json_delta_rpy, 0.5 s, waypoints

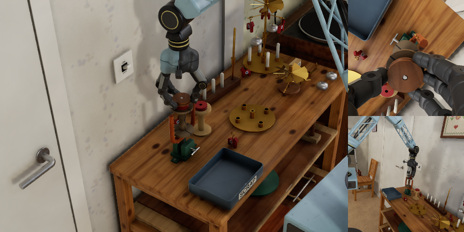R 702 0 223, 0 0 -100, 78 62 0, 49, tips 0 -38 176, 30 19 179, 0 34 178, -30 14 178. Camera -301 1046 1223, 57 -57 -59, -73 -68 -4

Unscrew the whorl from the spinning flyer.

{"arm": {"position": {"x": 0.4, "y": 0.2, "z": 1.0}, "rotation": {"roll": 0.0, "pitch": 0.0, "yaw": 55.7}, "grip": 0.23, "thumb": {"thumb_x": 0.0, "thumb_y": 28.2, "thumb_z": -9.3}, "index": {"index_x": 0.0, "index_y": -15.4, "index_z": -5.8}, "middle": {"middle_x": 0.0, "middle_y": -13.3, "middle_z": -3.0}, "ring": {"ring_x": 0.0, "ring_y": -14.3, "ring_z": -5.5}}}
